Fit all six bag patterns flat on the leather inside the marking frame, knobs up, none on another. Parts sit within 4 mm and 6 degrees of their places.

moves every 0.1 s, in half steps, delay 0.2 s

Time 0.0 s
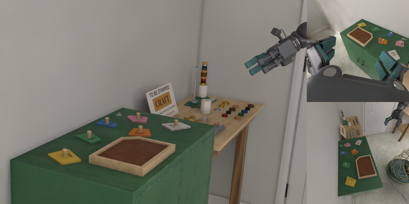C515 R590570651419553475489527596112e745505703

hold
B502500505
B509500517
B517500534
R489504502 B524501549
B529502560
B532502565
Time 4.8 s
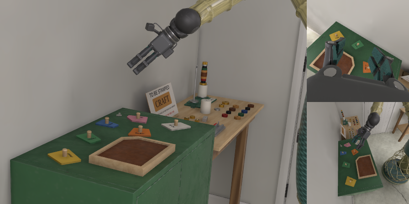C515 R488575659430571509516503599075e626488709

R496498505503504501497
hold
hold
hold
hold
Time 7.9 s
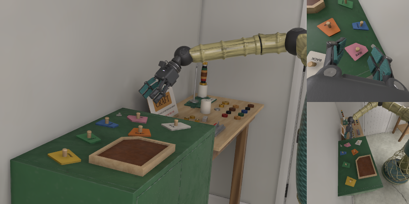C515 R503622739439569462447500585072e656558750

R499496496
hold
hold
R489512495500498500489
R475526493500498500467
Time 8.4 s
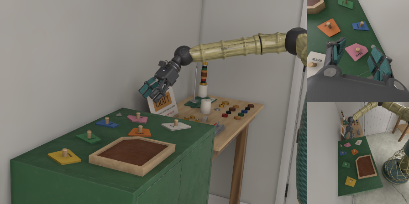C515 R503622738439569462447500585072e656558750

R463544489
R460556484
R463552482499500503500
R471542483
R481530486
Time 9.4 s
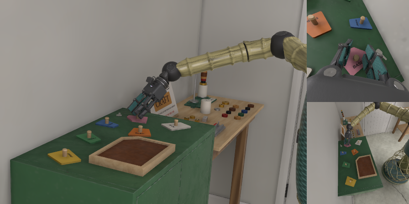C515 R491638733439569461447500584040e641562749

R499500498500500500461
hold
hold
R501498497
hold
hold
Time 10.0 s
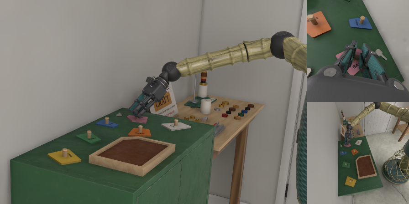C515 R491638733438569461447500585016e641563749

hold
hold
hold
R500498500
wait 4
Re498506501
Re507516503
Re505524504
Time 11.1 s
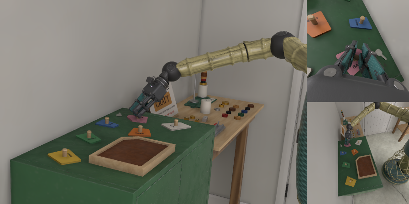C515 R491638734438569461447500585016e641563749

R502492499
R499472498
R499450496502502499500
R499432488502506499500
R497430475500514500500
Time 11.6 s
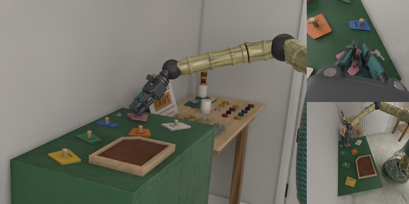C515 R491636734438568461447500585016e642565750

R496446456500524500500
R497466443500532500500e506444491
R496482442500534500500e495436486
R497492446500532500500
R497498451500528500500
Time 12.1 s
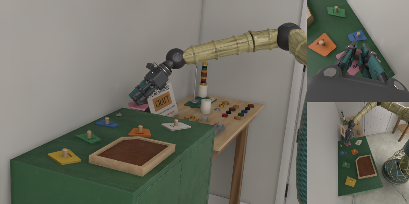C515 R490622725433569473462500592016e645553748

R498498455499524498500
R499498460499524498500e467440474
R499500460501526497500e474468484
R498500455500528500500
R496500452500530500500
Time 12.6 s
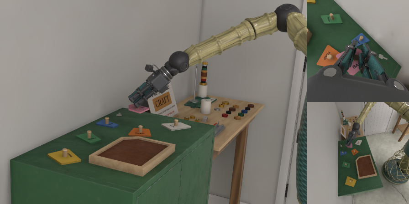C515 R489621712428569492489500599016e639534742

R495498447500532500500
R495498440500536500500
R496496435501538502500
R496498435501538502500
R497500436500538500500
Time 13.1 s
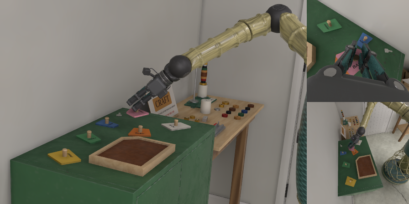C515 R489621698429569514519500598016e630535740

R497500436500538500500
R497500436500538500500
R497500436500538500500
R496500435500538500500
R497500436500538500500
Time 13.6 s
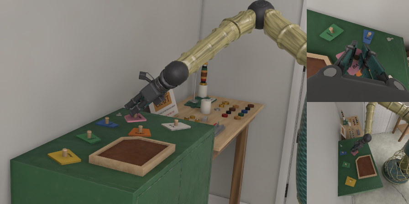C515 R488621680438569538552500585016e609531731

R497500436499538498500
R497500436501540497500
R497502436502538499500
R497506436500538500500
R499516440500536500500
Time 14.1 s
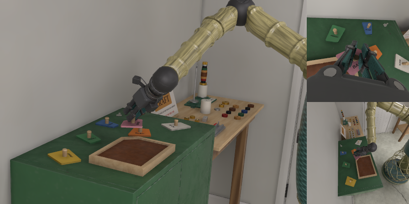C515 R487621663456569557579500562016e585527714

R498526445500532500500
R498534462502522499500
R500538483500510500500
R502526496
R501512502
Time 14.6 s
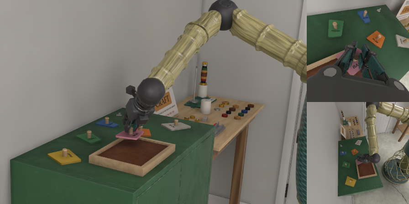C515 R487627650473569567592499538016e567531697

R500502500
hold
hold
hold
hold
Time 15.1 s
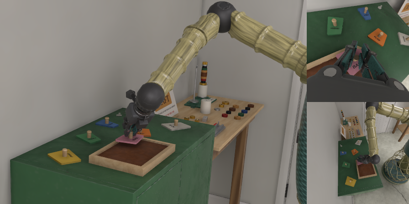C515 R487630650473569567593500538016e566533696

R503502498
R505506497
R504510499
R502512499
R502510499
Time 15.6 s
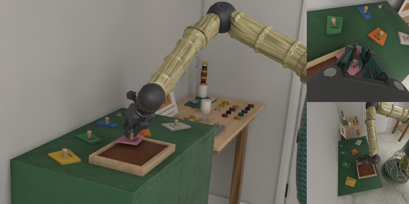C515 R488631649473569567593500538016e565533696

R500506500
R498504504
R497504507
hold
R500502500500502500524
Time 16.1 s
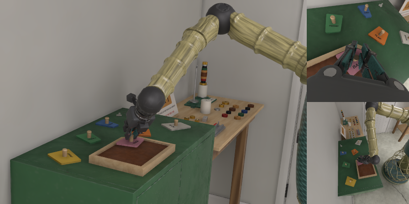C515 R487633650473569567593500538016e565535696

hold
hold
hold
hold
hold
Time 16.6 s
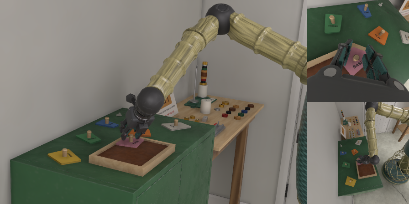C515 R487633650473569567593500537040e565535696

R500482500
R502462503
R513448515
R526448531500502500504
R541462549499506498500
R553478563499508498511
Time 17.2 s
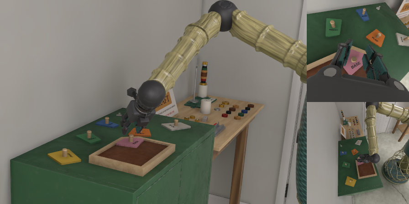C515 R488627652473569567593500537040e568531698

R558490569497510499500
R561494574497510499508
R564498575499510498500e570502563
R564498575499510498507e572506562
R565498577499510498500e577506559
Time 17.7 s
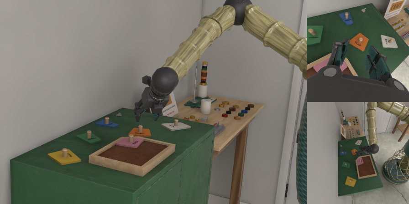C515 R502621668478571567595500531061e584527712

R565500577499510498505
R564500575500510500500
R563500573498510501500
R561502570497508499500
R556504566499508498500
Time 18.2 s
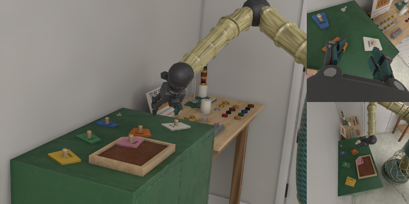C515 R518621687484572568597500523073e605528728

R541510549501506497500
R525512529501506497500
R511508512
R503504505
R501500502500500500500
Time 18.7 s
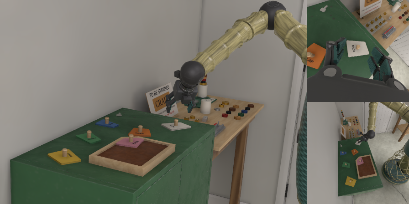C515 R533623705489573567599500516073e622532737

hold
hold
hold
R500510510500500500487
R498524526500500500466
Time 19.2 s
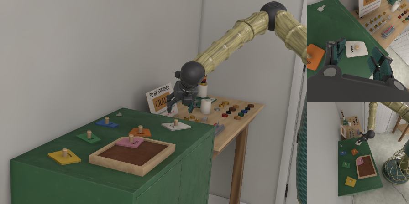C515 R533623705489573567599500516073e623532737

R496540539
R493550546
R493548539
R496542529e502530510
R498530521
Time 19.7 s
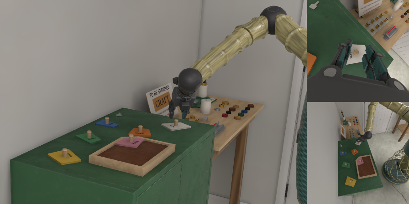C515 R532633715490573567599499516039e625537739

R499522516499500503500
R499510506
R500502500
hold
hold
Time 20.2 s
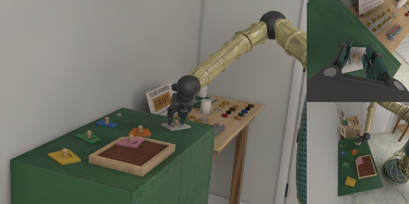C515 R532639719489573567599500516039e625542741

R499500498500500500461
hold
hold
hold
hold
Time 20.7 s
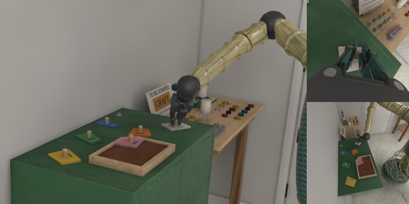C515 R531639719489573567599500516016e625542741

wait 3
R502478499
R501456497
R498436494500496500500
R495430486500492500500
R490440475500480500500
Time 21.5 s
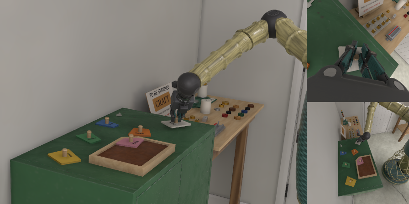C515 R532635719489573567599501516015e627540741

R488460462500470500500
R485480454501464502500
R483490454501464502500
R483498454500464500500
R484500453498462501500
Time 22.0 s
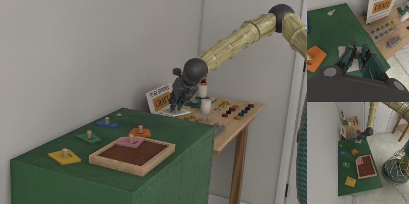C515 R529622711475573564593501536015e633534741

R486500451499462503500
R485498454499462503500
R485500454499462503500
R484500453499462503500
R484500453499464503500
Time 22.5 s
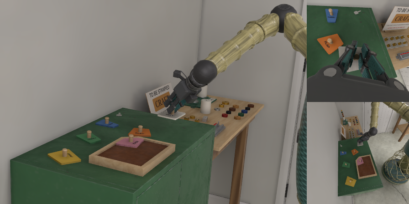C515 R525621699454572551575502566015e636535742

R484498453501464502500
R484500453500462500500
R486500451498462501500
R487500453499462503500
R487500453499462503500
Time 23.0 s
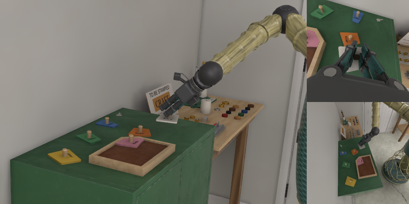C515 R520622686438571533549502587015e638535742

R485500454501464502500e506508505
R485500454501464502500
R485500454499462503500
R485498454499462503500
R485498454501464502500
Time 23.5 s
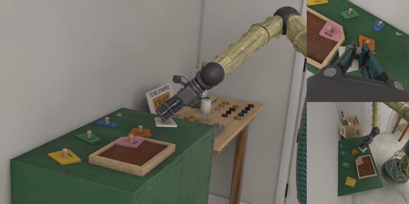C515 R516622673429570511516502599015e639537743

R487500453501464502500
R487500453501462502500
R487500453501462502500
R487500453501464502500
R486500451501464502500
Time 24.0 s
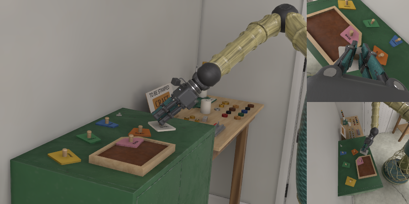C515 R513622662428569489485501599015e636533741

R485502454501464502500
R487504453501462502500
R488512455503464501500
R489520459503468501500
R492530471501478502500
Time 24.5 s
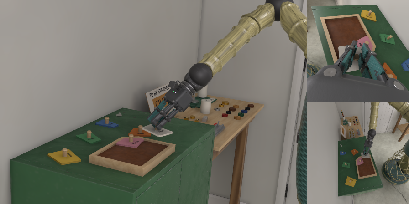C515 R509622648436568463449499586015e626520733

R497534485501488502500
R501524497501494502500
R500512500
hold
hold
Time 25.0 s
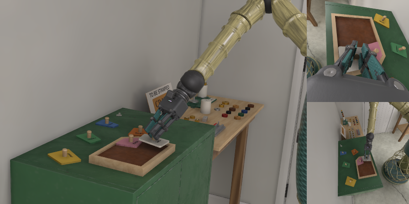C515 R507629642443568453434496575015e614515725

hold
hold
hold
R499502498499500498500
R500506500
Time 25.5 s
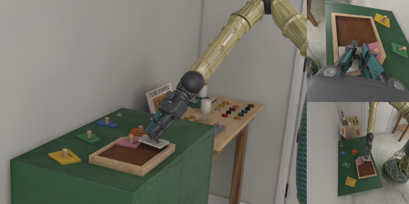C515 R507630642443568453434496575015e614516725

R500508500
R500510500
R500508500
R502504499
R504500499
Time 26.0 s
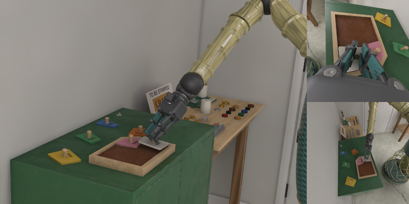C515 R507631642443568453434497575015e613517726

R506500501
R503502501501500497500
R499504498500500493500
R498506497503500491500
R498506497506500491500
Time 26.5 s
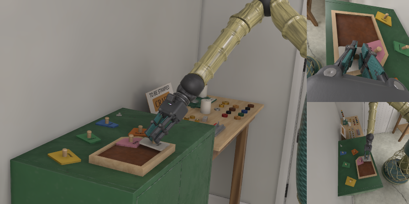C515 R507632642443568453434497575015e613517726

R499504498505500494500
R499506503502500496500
hold
hold
R500500500502500499524
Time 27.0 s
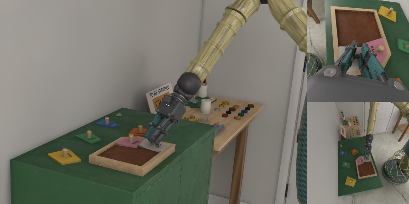C515 R507634642448573454434500575015e606505714

hold
R500500500
hold
hold
hold
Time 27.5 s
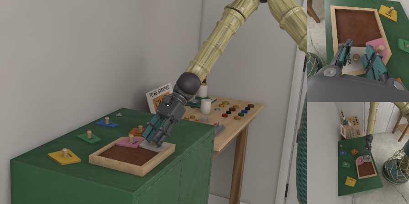C515 R507634642449573455434500575040e605504713

hold
R500480500
R498458504500502500500
R490446517500510500500
R480446538501518502505
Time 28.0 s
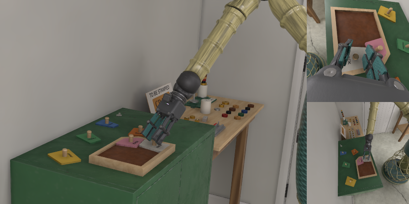C515 R507631642449573455434500575040e605502711

R467462564499526503500
R456480581499532503511
R454492588499536503500
R453496586502538503507
R455498590501538504500
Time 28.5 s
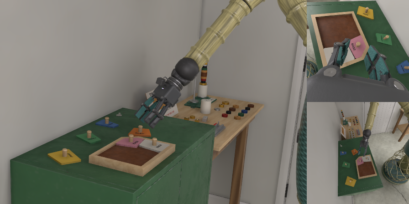C515 R499621657439572467452500588053e613496710

R456498591501538504507
R454500588501538504500
R454498585501538504505
R454498588499538506500
R455500590499538506500
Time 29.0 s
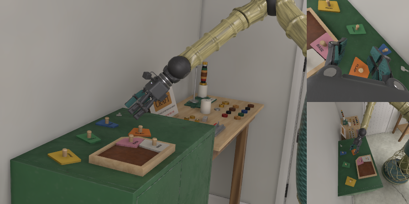C515 R487621681430570490485499599071e621517729

R454504588501538504500
R456506581501536504500
R467510562501528504500
R480512541499520503500
R489508520
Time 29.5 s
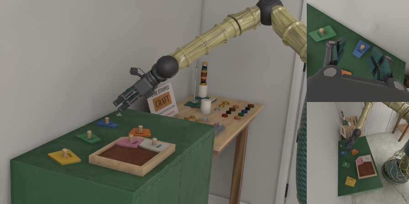C515 R475622705428568514519500598073e618527733

R495504506
hold
hold
hold
hold
R488510504501500502488
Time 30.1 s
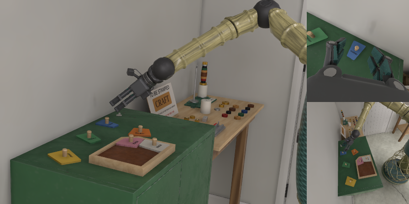C515 R473624709428567518525500597073e615530733

R474520508501500502466
R461538510
R455548512
R459546511
R467538508
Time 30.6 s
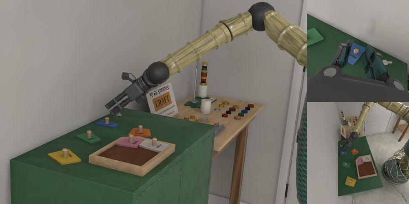C515 R468628710428567518524500597038e610533732

R477528506
R485520503
R491508501
hold
hold
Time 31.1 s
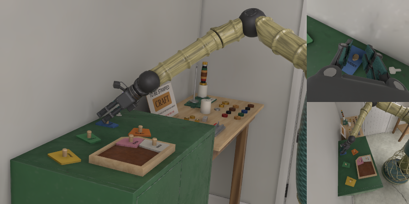C515 R460638713428567518525500597039e602540730

R502500499502500499461
hold
R499500498500500500500
hold
hold
hold
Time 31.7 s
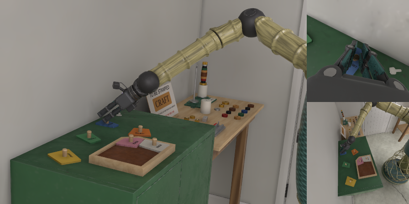C515 R459639713428567519525500597016e601540730

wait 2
R500478500
R501456497
R506436488
R512430475500498500500
R523440452499498503500
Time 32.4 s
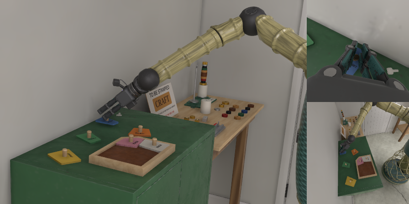C515 R459634713428567518525500597015e602537730

R534460430499498503500
R540478414499496503500
R544490406498494501500
R545496400498494504500
R547498399498496504500
